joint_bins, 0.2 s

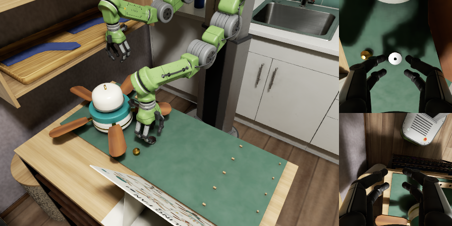R joints -6 -23 82 59 108 161 -2, 462 -155 138, 0 0 -100, -45 89 0, 31, tips 18 -24 146, 18 23 146, -18 23 146, -18 -23 146. L joints 11 15 42 48 132 131 139, 579 299 57, 0 0 -100, -95 -32 0, 42, tips 19 29 147, 18 -29 147, -18 -29 146, -18 29 146. Torso joints 749. Base. Camera 888 878 786, -41 -59 -69, -81 59 -3

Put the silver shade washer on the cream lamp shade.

128 128 128 128 128 128 128 63 128 128 128 128 128 128 128 128 128 128 128 128 128 129 127 128 129 127 129 84 128 128 128 128 128 128 128 128 128 128 128 128 128 128 128 128
